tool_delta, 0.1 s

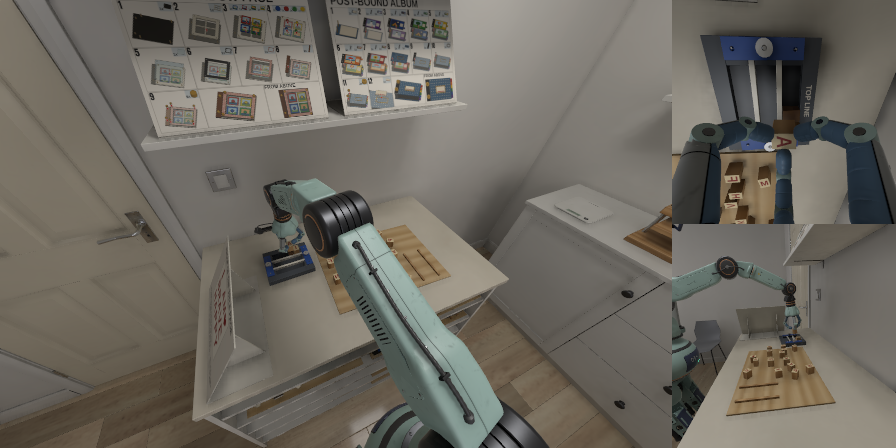R -185 630 606, -4 99 9, 12 -9 99, 25, tips 0 -20 132, 18 10 133, -18 10 133. Base. Camera 722, 0 65 76, 100 0 0

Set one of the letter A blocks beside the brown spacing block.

R525500509499501500485t500507496i490495494m510494494 B500500500
